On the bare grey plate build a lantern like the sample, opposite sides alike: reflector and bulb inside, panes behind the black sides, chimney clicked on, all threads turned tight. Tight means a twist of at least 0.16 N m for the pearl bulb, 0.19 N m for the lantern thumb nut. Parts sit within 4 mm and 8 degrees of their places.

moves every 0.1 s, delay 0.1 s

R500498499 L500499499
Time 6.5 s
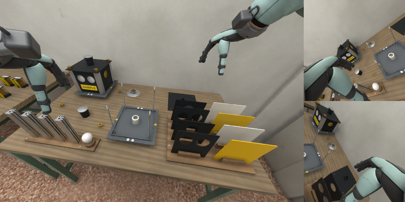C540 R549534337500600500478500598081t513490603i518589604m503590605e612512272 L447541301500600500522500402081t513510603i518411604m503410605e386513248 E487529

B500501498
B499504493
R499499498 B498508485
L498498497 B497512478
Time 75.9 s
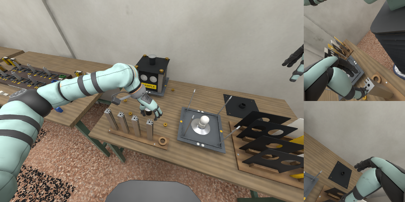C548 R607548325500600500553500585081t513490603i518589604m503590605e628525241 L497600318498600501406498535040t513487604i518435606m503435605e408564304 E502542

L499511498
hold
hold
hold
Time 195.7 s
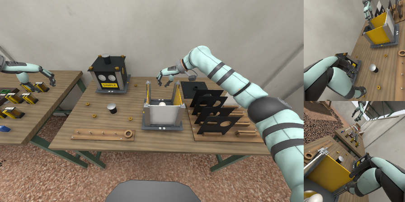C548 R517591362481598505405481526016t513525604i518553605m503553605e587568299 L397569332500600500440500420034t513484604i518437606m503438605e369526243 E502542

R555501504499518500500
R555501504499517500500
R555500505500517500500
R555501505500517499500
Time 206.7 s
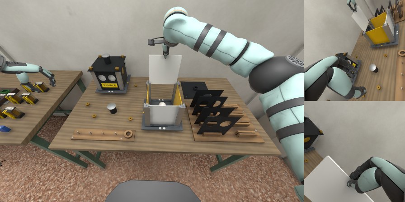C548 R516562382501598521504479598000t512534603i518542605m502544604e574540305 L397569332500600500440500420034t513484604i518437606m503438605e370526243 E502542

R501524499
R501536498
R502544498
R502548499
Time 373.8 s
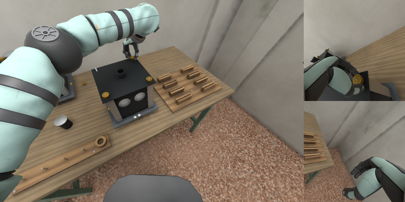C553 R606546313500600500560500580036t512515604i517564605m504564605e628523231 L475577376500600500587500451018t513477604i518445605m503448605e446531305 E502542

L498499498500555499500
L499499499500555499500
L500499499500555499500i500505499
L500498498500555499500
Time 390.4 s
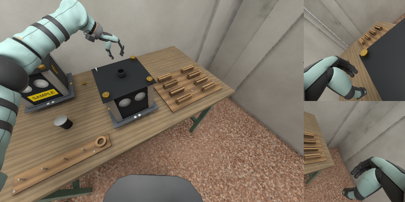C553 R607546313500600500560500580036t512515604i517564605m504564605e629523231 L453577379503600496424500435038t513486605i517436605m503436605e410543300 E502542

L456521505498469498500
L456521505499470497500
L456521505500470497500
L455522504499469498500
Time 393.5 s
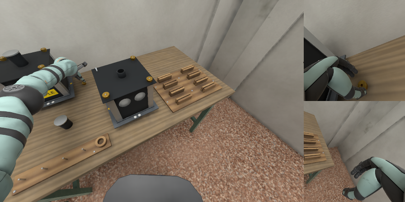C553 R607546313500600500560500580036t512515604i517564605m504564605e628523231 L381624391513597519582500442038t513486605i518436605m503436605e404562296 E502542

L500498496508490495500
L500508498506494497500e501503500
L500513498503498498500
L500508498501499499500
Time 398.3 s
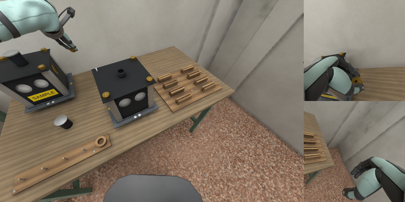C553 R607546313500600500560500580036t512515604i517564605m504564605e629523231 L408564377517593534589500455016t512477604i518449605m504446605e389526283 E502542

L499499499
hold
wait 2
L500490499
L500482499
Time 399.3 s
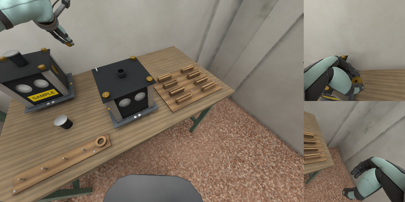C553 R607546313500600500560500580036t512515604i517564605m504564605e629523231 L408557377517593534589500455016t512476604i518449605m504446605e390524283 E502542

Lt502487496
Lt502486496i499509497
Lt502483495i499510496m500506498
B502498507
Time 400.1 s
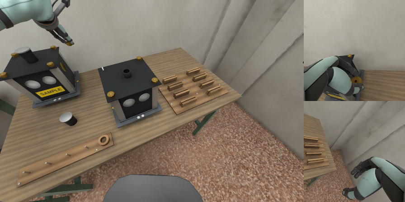C553 R607546313500600500560500580036t512515604i517564605m504564605e629523229 L408557377517593534589500455015t513476604i517450605m503447605e391524285 E502542

B518483565
B520481570
B520481573
B519482571
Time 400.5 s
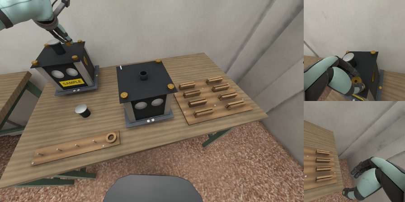C553 R607546313500600500560500580036t512515604i517564605m504564605e628523227 L408557377517593534589500455015t513476604i517450605m503447604e391524285 E502542

B519483566
B517484560
B513487550
B510490538
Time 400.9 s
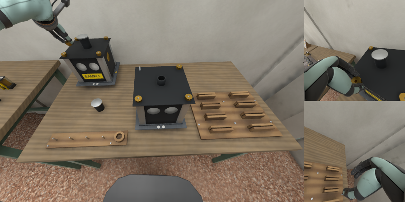C553 R606546313500600500560500580036t512515604i517564605m504564605e628523228 L408557376517593533589500455015t513476604i517450605m503447604e390523284 E502542

B507494524
hold
hold
hold
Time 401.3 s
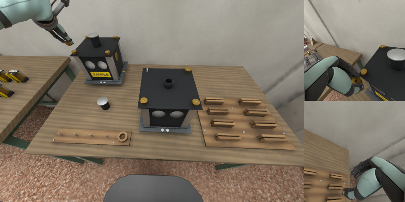C553 R606546313500600500560500580036t512515604i517564605m504564605e628523231 L408557376517593534589500455015t513476604i517450605m503447604e389523282 E502542

hold
hold
hold
L513500496500502500500
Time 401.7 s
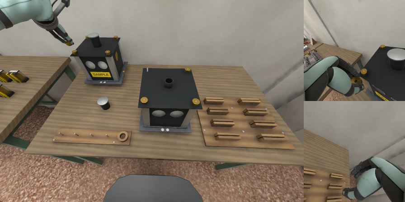C553 R607546313500600500560500580036t512515604i517564605m504564605e629523232 L408557377517593534589500455015t513476604i517450605m503447604e390524283 E502542

L527501491500505500500
L540502488500507500500
L548504487500509500500
L552505487500509500500
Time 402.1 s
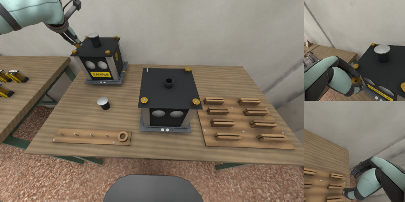C553 R607546313500600500560500580036t512515604i517564605m504564605e629523231 L421559373519593532585500448015t513476604i517450605m503447604e391523283 E502542

L552504487500509499500
L552504486500510499500
L551504486500510500500
L551504486499509500500e521496514
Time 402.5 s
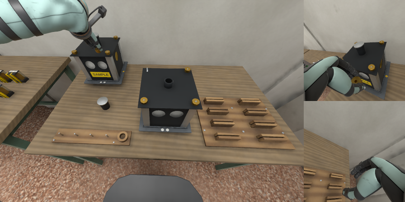C553 R607546313500600500560500580036t512515604i517564605m504564605e628523231 L444561367524593529577501436015t513476604i517450605m503447604e396522287 E502542

L551505486499509499500e524496515
L551504486500510499500
L551504487500510500500
L551504487500509500500
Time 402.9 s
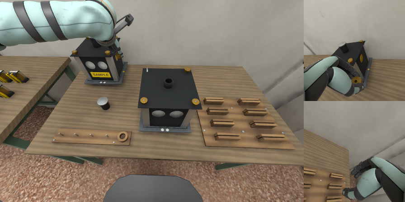C553 R607546313500600500560500580036t512515604i517564605m504564605e628523231 L467564362528593525567500426015t513476604i517450605m503447604e405521293 E502542

L550505487500509500500
L547505487500509499500
L541505488500508499500
L527509492500505499500
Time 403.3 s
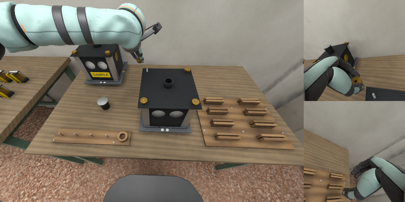C553 R606546313500600500560500580036t512515604i517564605m504564605e628523231 L487567357530593521558500418015t513476604i517450605m503447604e418521299 E502542

L513512495500503500500
L503508498
L499501499
L499498499500500499500
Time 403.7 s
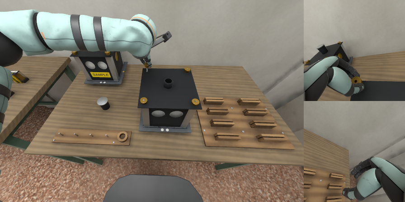C553 R606546313500600500560500580036t512515604i517564605m504564605e628523231 L495571355531593520553500415015t513476604i517450605m503447604e423523301 E502542

hold
hold
L498499499
L498501498
hold
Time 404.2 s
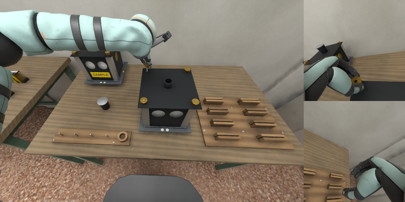C553 R606546313500600500560500580036t512515604i517564605m504564605e628523231 L495571355532593520553500415015t513476604i517450605m503447604e423524302 E502542

L498499499
L499500499
L499502499
L499503499
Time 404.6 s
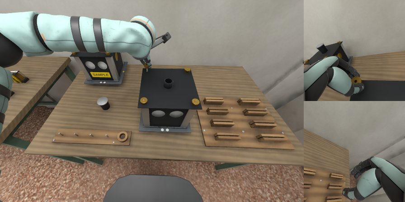C553 R606546313500600500560500580036t512515604i517564605m504564605e628523231 L495572355532593520553500415015t513476604i517450605m503447604e423524302 E502542

L499503499
hold
hold
L499499499
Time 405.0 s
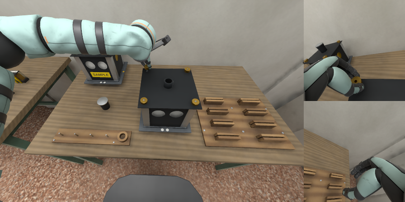C553 R606546313500600500560500580036t512515604i517564605m504564605e628523231 L495574355532593520553500415015t513476604i517450605m503447604e423525302 E502542

hold
hold
hold
L498498499
L497498499
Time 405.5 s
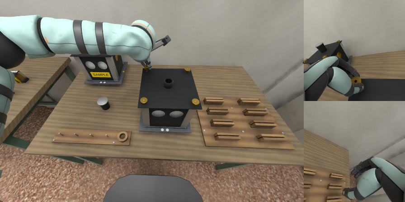C553 R606546313500600500560500580036t512515604i517564605m504564605e628523231 L495574355532593520553500415015t513476604i517450605m503447604e423525302 E502542

hold
hold
L499502499t500486496i500508498m500504499
L499506499501504500500
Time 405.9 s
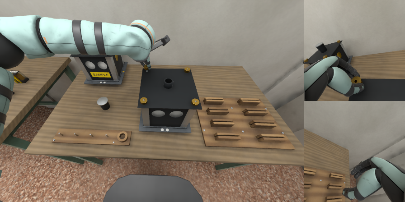C553 R606546313500600500560500580036t512515604i517564605m504564605e628523231 L494574355532593520553500415015t513476604i517450605m503447604e422525302 E502542

L499504499500523500500t500489497i500506498
L498501500500544500500t501487496i500507497
L498500500500554499500t501486496i500508497
L499500500500556499500t501484495i500509497m501505498
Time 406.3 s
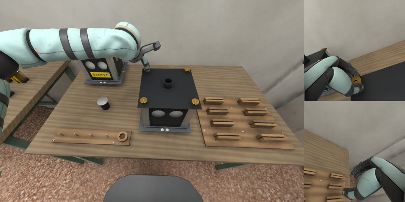C553 R606546313500600500560500580036t512515604i517564605m504564605e628523232 L495576354537593504512499401016t513476604i518449605m503446605e414532301 E502542

L499500500500555500500i499510496m501506498
L499499501500555500500
L500499501500555499500m500506498
L500499500500556498500
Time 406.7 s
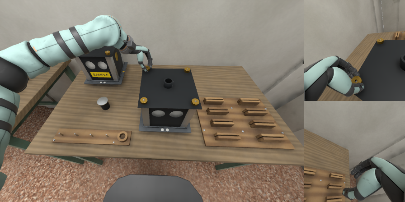C553 R607546313500600500560500580036t512515604i517564605m504564605e628523232 L495576354529593478443498418016t513476604i518449605m504446605e409543301 E502542

L500499499500553498500
L500498499500550498500e569504514
L499499499500535499500
L499499498500515500500
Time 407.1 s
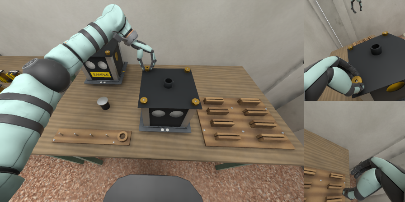C553 R606546313500600500560500580036t512515604i517564605m504564605e628523232 L494576353505592462401500489016t514476604i518449605m504447605e431549307 E502542

hold
hold
hold
hold
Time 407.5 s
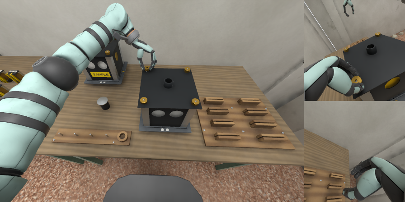C553 R606546313500600500560500580036t512515604i517564605m504564605e628523232 L494576353502593462400500495015t514476604i518449605m503447605e437548307 E502542

Lt499489497i500507498m500504499
Lt500497500i500502500m500501500
Lt500501500i500499500m500499500
Lt500501500i500499500m500499500
Lt500502500i500498500m500498500
Lt500502500i500498500m500497500
L499499498t499506500i499492500m500494500
hold
Lt499504500i500494500
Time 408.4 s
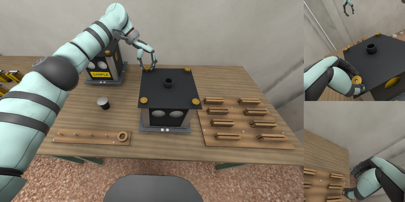C553 R606546313500600500560500580036t512515604i517564605m504564605e628523231 L494576353502593462400500495024t514480605i518444605m503442605e437548307 E502542

hold
hold
hold
L499499498502500500500
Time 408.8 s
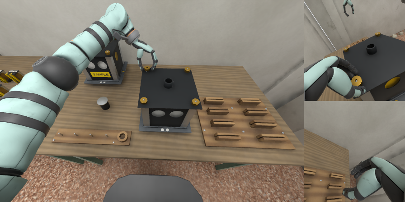C553 R606546313500600500560500580036t512515604i517564605m504564605e628523231 L494576353502593462400500495032t513483605i518439605m503439605e437548307 E502542

L499499498508501500500e492509499
L498498498514500500500
L497498498520500501500
L497498497522500501500e476512495
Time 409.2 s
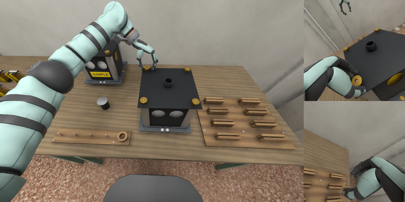C553 R606546313500600500560500580036t512515604i517564605m504564605e628523231 L494576353501597477400500495032t513483605i518439605m503439605e432550307 E502542

L498498497517500500500
L497498498511500500500
L494499497
L491498495501498500500
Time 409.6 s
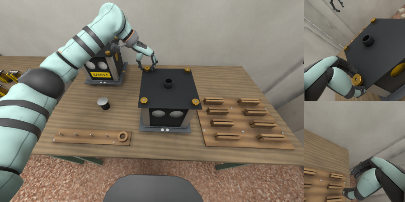C553 R607546313500600500560500580036t512515604i517564605m504564605e628523231 L493576354500600500400500496032t513483605i518439605m503439605e423555305 E502542

L494498488500494500500
L496498483500491500500
L493499481500489500500
L488499485500489500500m501505499
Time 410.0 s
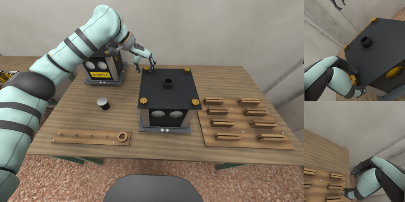C553 R606546313500600500560500580036t512515604i517564605m504564605e628523231 L491576349500600500401500486035t513483605i518438605m503434606e416555303 E502542

L485499493499489500500m501507499
L486499502499488500500m500508499
L488500509499488500500m499507499
L490501514500488500500m499506499
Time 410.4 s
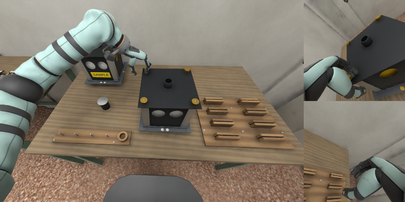C553 R606546313500600500560500580036t512515604i517564605m504564605e628523232 L487576347500600500405500469032t513484605i518438605m506440605e409556301 E502542

L493502516499488500500m499500500
L496502515499488500500m499498500
L501501513500487501500m498497501
L506500510500487501500m499496501
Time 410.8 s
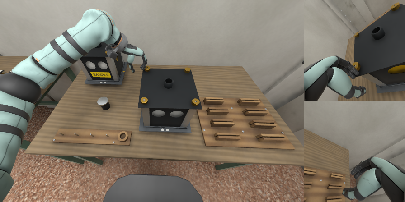C553 R607546313500600500560500580036t512515604i517564605m504564605e629523232 L484576353501600500412500453029t513484605i518442605m504442604e409555300 E502542

L512499504500488500500i500495501
L516498497500489500500i500496500
L515498490500489500500i500498500
L515498485500488500500
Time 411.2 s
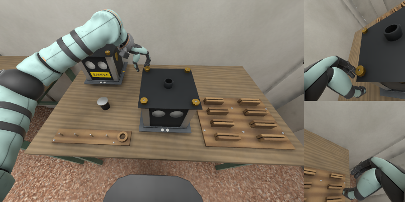C553 R607546313500600500560500580036t512515604i517564605m504564605e628523231 L489577355500600500420500440032t513484605i517439605m503439605e412552301 E502542

L514498483500489500500
L511499482500489500500i501504500
L506499481500489500500m501503499
L500499482500489500500
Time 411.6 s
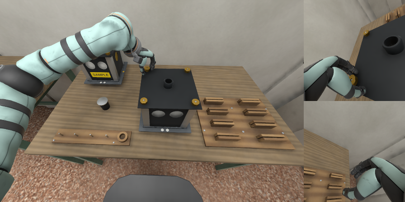C553 R606546313500600500560500580036t512515604i517564605m504564605e628523231 L495577348500600500433500425036t513484605i518438605m503433606e413550302 E502542

L493499487500489500500m501507498
L487499493499488500500m500508498
L484499499499488500500
L483500505500488500500m499505499
